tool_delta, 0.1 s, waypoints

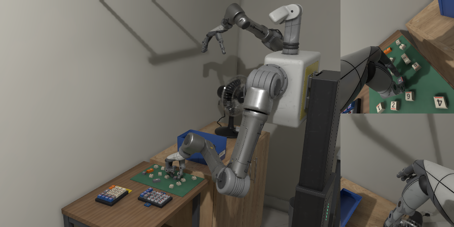R 236 265 1992, 0 100 0, -80 0 60, 104, tips 9 -10 133, 25 112 135, 7 113 135, -11 113 131. L 32 823 1616, 0 100 -1, 82 0 -58, 11, tips 15 -31 134, 16 -70 135, 7 -47 80, -11 -44 71. Base. Camera 1647, 0 30 95, 100 -1 0

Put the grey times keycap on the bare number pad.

R499500500500500500500t500500500i500500500m500500500r500500500 L500499504500501499495t501495500i501505500m500500499r500500499 B500500500
